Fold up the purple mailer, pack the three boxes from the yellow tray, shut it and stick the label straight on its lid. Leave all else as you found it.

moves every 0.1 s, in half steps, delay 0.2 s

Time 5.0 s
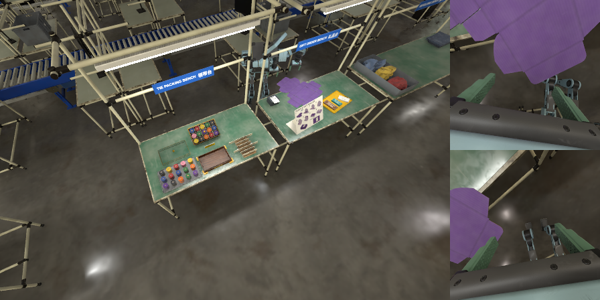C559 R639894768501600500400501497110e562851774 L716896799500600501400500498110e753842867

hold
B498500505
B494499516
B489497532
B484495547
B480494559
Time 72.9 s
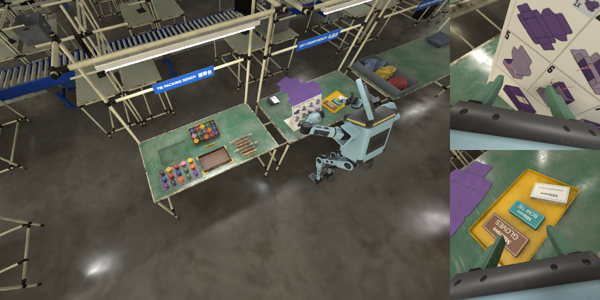C559 R836905659506573568600500492080e899904612 L701906593443573538555500584080e678851520

B501499500
B502499500
B504499501
B505500501
B507500500
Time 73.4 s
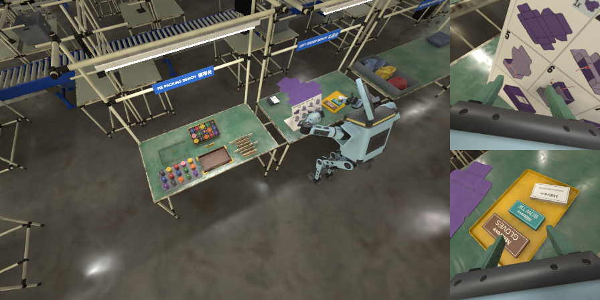C559 R836905660506573568600500492080e899904612 L701905594442573538554500584080e678851520

B508499500
B509498500
B509499500
B510499500
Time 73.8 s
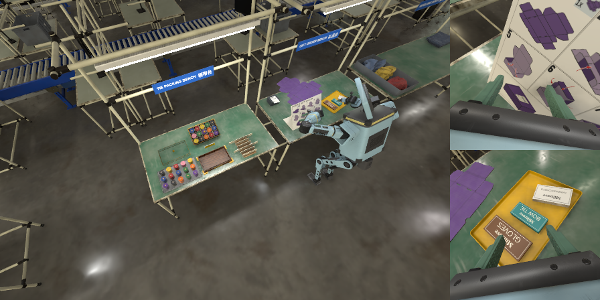C559 R834905663506573568600500492080e898904615 L699906596442573538554500584080e677851522

B510499501
B510498501
B510498501
B510499500
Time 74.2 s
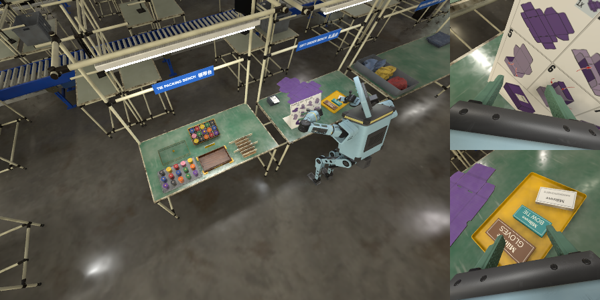C559 R833905667505573568600500492080e896904619 L698906600442573537554500584080e676851526

B509499500
B507499500
B506499501
B505500500
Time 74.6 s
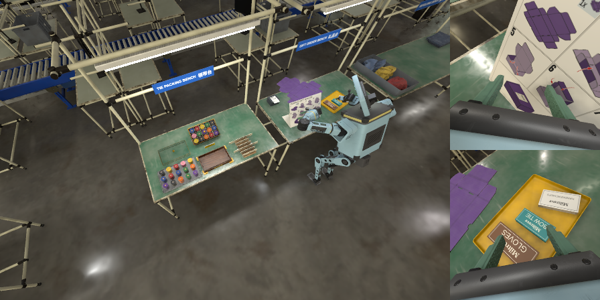C559 R832905670505573568600500492080e895904623 L697906604442573537554500584080e675851530

B503500500
hold
B501500500
B503499500
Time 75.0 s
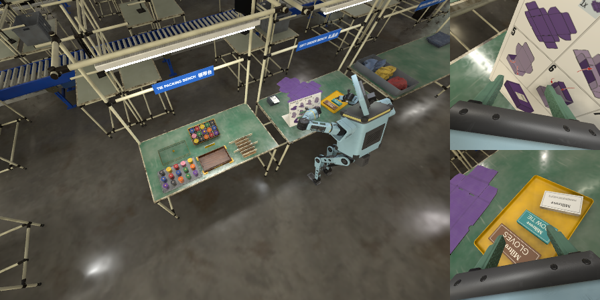C559 R831905672505573568600500492080e894904625 L696906606442573537554500584080e674851532

B506499500
B508499501
B509499501
B509499500
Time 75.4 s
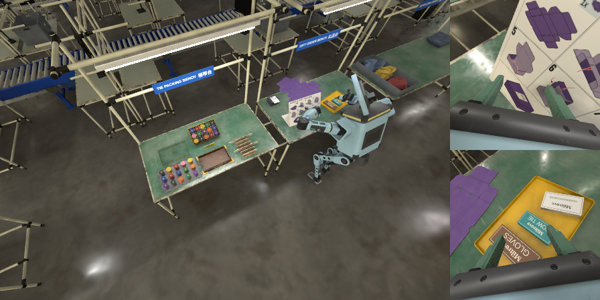C559 R830905674505573568600500492080e894904626 L695906607442573537554500584080e674851533

B508499500
B507499500
B505499501
hold
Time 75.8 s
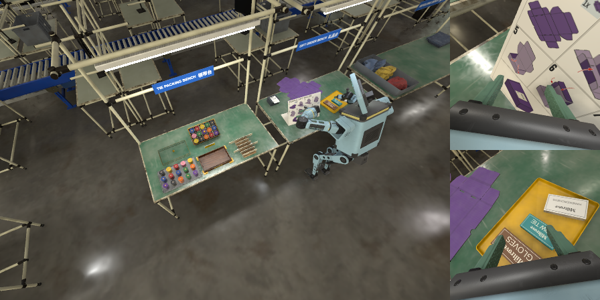C559 R829905677505573568600500492080e892904630 L694906610442573537554500584080e672851536

hold
hold
R445466517503470521460 L491440521517502497500
R392432532506438538460 L485380546532506496500
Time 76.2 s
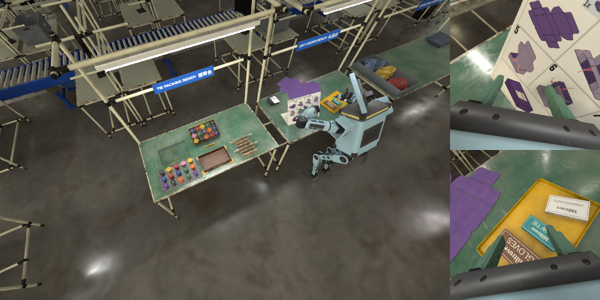C559 R829905678505573568600500493080e892904631 L694906611442573537554500584080e672851537

R370410519508420539460 L480352553538508494500e494450462
R371410495510414529500 L480356550537508493500
R375412474512410521500 L484352544540508493500
R379416454512408516500 L486350536539510496500e497472467
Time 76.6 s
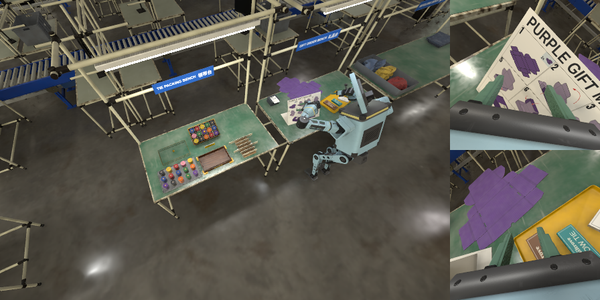C559 R807891682460567563591521536038e890902634 L690882620446565554557480580080e671845532

R388420437508408514500 L489348518538510499500e497470463
R396426426505408513500 L493346504538510499500e501470458
R397424420500406512500 L494340497540512498500
R400432417493408508500 L494348494537512500500
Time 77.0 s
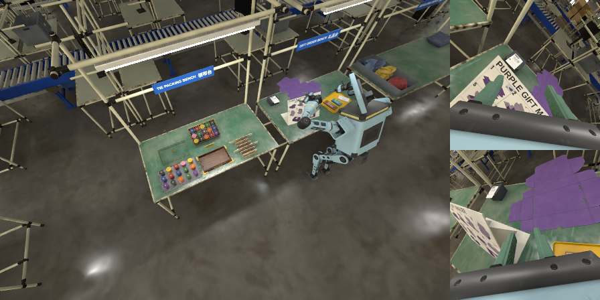C559 R786876673425558532554525580034e883896642 L687854627452550572560460569080e671838525

R396436419486414503500 L498348476539512503500
R394448422480420497500 L502350460538512506500e503488452
R394464422481432488500 L504356447537512504500e505486449
R396482423485442481500 L505358444535512505500
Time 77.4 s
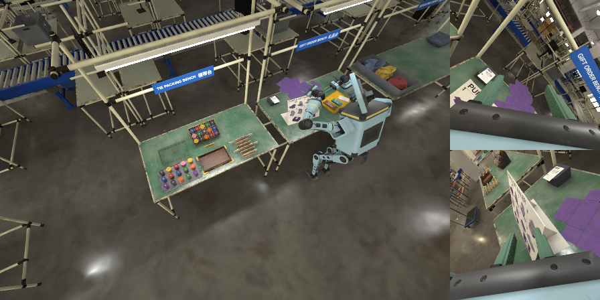C559 R761860654421553469485533593034e861885649 L687816624459524588566441547080e671833517

R402502420490452474500 L507366436534512508500
R410516418497460470500 L510374428535510510500
R440514440501474477500 L512376415537510509500
R476508474 L513376405536510511500
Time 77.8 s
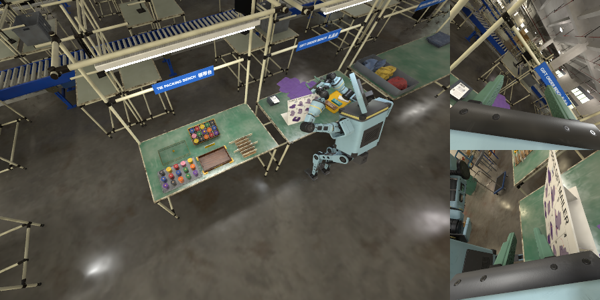C559 R739858637451558435455547576034e830869647 L688787611467499594572435525080e672831507

R500504500499500498500 L515382397536508511500e510506448
L518394391535508512500e510510453
L514404379536508514500e509520456
R498498501 L512412371536506514500
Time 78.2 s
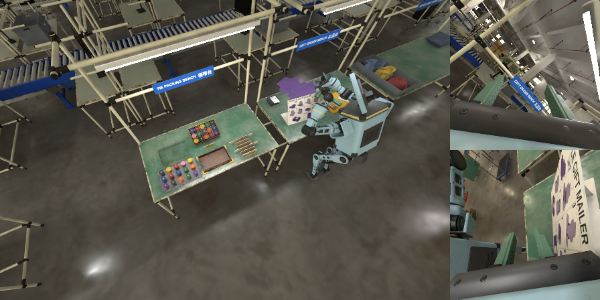C559 R734859631461561432452550572034e819862642 L690764594473474593578437505080e674832498

L513422366536504514500
L516430362534502515500
L512444355533498518500
L509458350533496518500
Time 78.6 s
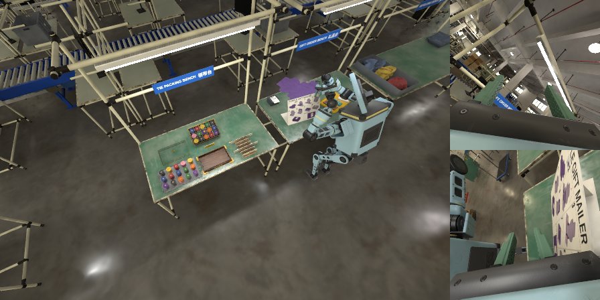C559 R734859631460561432453550572034e819862643 L693744567481449584583447486080e676836489

L503474347532492516500
L496490348528486516500e541556431
L476518364515472514500e552564422
L453546393500460512500e568566418
